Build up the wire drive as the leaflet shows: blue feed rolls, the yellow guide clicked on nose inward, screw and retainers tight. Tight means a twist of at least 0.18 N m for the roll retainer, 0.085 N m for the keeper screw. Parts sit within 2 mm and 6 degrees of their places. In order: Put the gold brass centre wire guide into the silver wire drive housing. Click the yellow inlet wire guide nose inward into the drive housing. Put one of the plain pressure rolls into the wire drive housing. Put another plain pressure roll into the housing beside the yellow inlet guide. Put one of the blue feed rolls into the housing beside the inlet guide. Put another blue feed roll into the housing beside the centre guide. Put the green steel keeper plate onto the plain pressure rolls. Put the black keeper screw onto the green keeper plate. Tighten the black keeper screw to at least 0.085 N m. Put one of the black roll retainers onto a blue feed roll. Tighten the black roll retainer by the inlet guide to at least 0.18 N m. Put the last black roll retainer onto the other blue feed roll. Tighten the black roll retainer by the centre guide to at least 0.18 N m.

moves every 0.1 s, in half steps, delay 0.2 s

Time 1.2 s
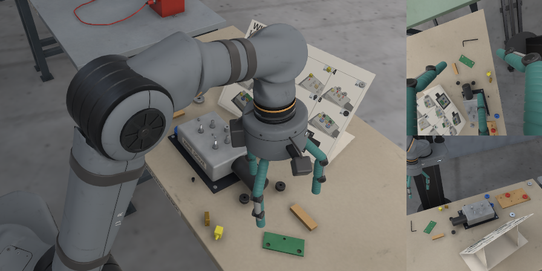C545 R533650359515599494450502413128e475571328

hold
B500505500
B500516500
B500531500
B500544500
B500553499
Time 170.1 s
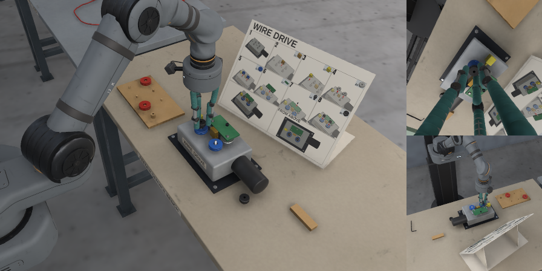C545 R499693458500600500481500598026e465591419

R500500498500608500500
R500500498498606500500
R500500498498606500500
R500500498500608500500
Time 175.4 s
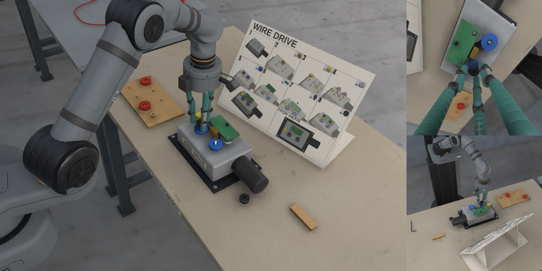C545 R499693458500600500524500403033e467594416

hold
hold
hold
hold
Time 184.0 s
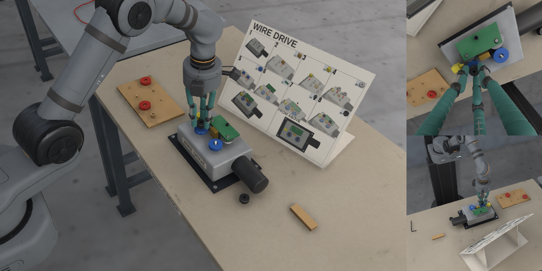C545 R499693458500600501573501432026e462590423

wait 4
R498498500500500500515
R498498500500500500507
hold
hold
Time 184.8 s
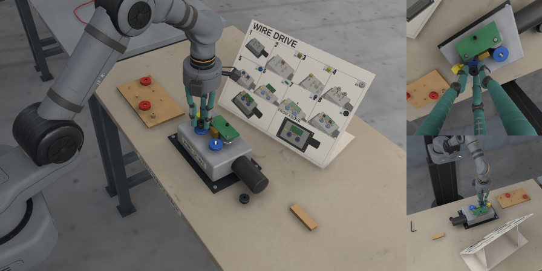C545 R499693458500600501572501431031e462590423

R502500500500476500500
R500500500500432500500
R500500500500402500500
R500500500500394500500
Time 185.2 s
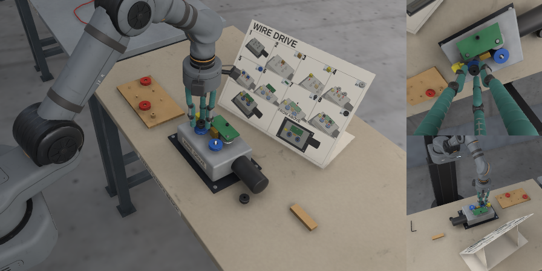C545 R499693458500600501586500450033e462590422

R500500500500392500500
R500500500500392500500
R500500500500392502500
R500500500500392502500
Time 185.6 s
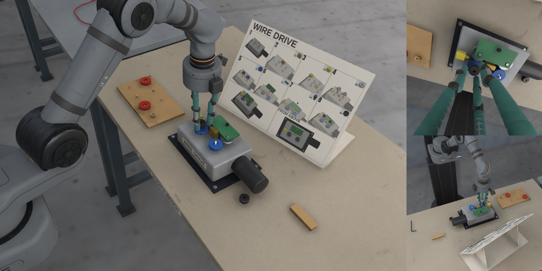C545 R499693458500600500598500518033e463590421

R500500498502392500500
R500500500502392500500
R500500500500392500500
R500500500500392502500
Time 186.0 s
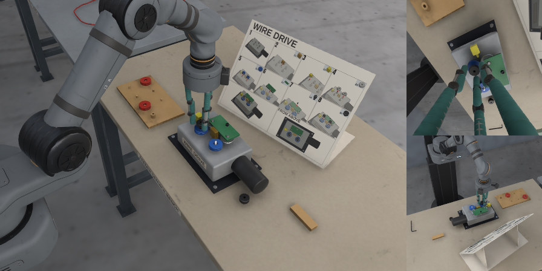C545 R499693458500600500554500584033e464590420

R500500500500394502500
R500500500502392500500
R500500500502392500500
R500498500500394500500
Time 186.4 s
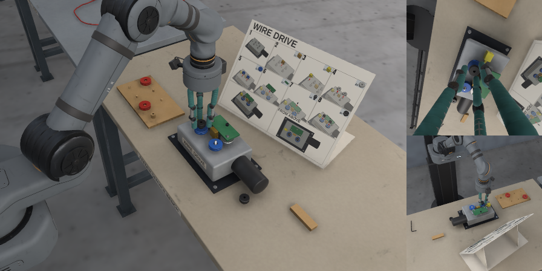C545 R499693458500600500465500594033e465591419

R500500500500394500500
R502500500500392502500
R500500500500392502500
R500500500500392500500
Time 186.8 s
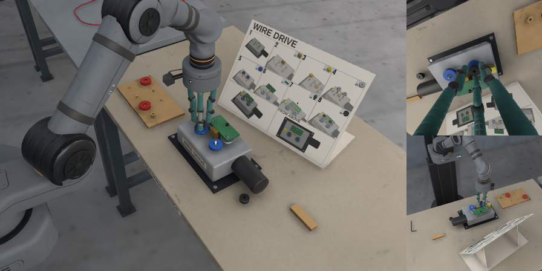C545 R499693458500600500408500539033e466592417

R500500500500392500500
R500500500500392500500
R500500500500394500500
R500500500500392500500
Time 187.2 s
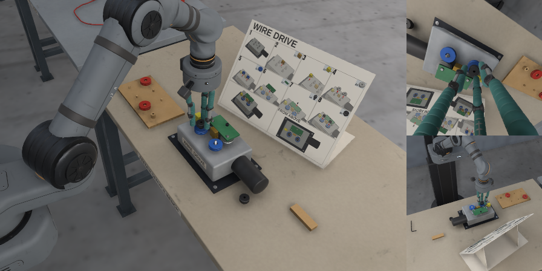C545 R499693458500600500405500469033e466592417

R500500500500392502500
R500500500500394502500
R502500500502394500500
R500500500502392500500
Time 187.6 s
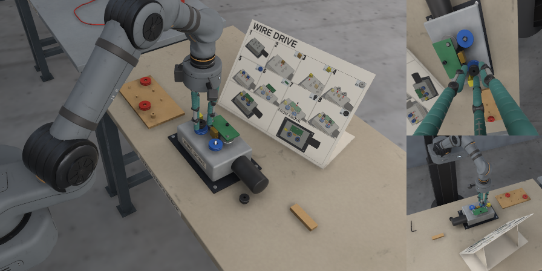C545 R499693458499600500458500409033e467593416

R500500498500416500500
R500500500500460500500
hold
hold
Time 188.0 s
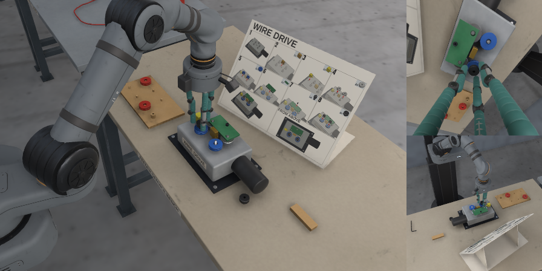C545 R499693458500600500525500403033e467594415

R500500500500500500484
hold
hold
hold
hold
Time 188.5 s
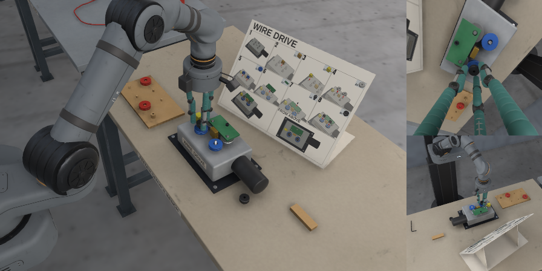C545 R499693458500600500525500403027e467594415

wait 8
R500502500
hold
hold
R500502500500546500500
R500502500500592500500
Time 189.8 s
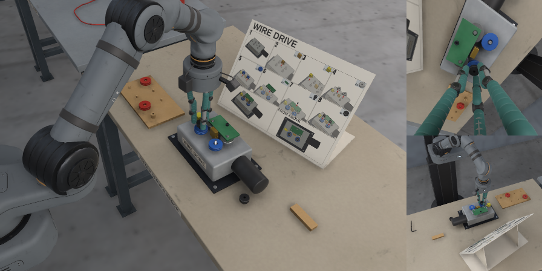C545 R499693458500600500525500403026e467594415

R500502500498606500500
R500502500498606500500
R500502500500608500500
R500502500500608500500
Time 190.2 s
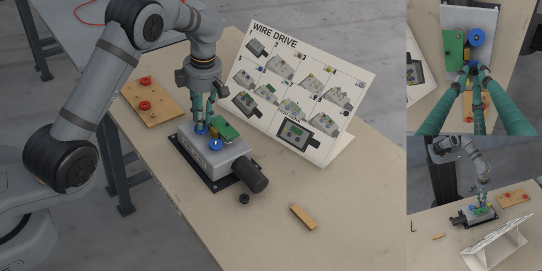C545 R499693458500600500462500407026e467593416

R500502500498608500500
R500502500498608500500
R500502500498608500500
R500502500500608500500e500500500
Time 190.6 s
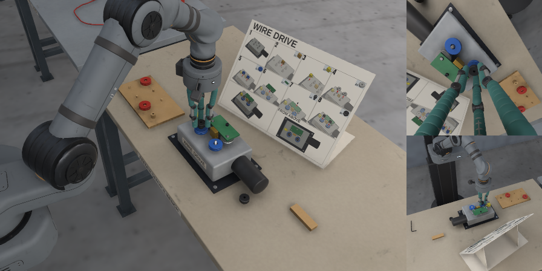C545 R499693458500600500406500465026e466592417

R500502500500608500500
R500502498500608500500
R500502498498608500500
R500502498498606500500
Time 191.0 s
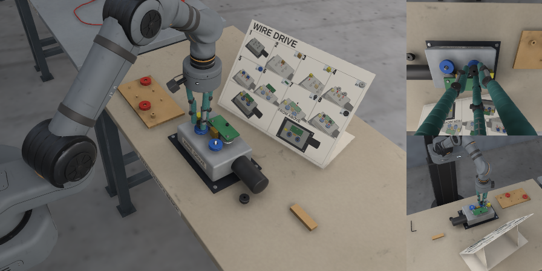C545 R499693458500600501410500544026e466592417

R500502498500606500500
R500502498500608500500
R500502498500610500500
R500502498500608500500
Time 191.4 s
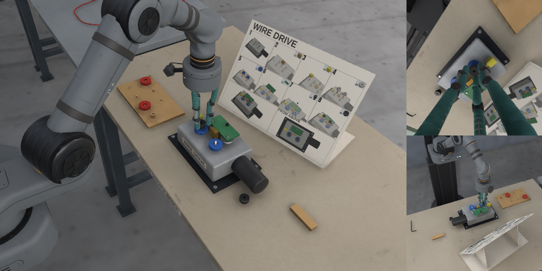C545 R499693458500600500460500592026e465591418

R500502498500608500500
R500502498500608500500
R500502498498608500500
R500502498498608502500
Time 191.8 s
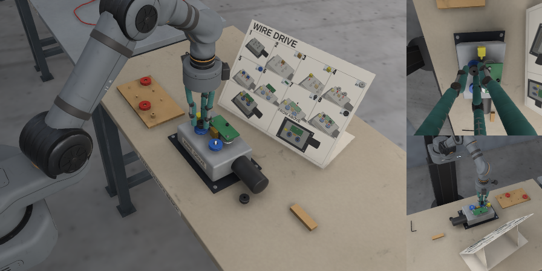C545 R499693458500600501549499587026e464590420

R500502498500610500500
R498502498500608500500
R498502500498608500500
R498502500498608500500
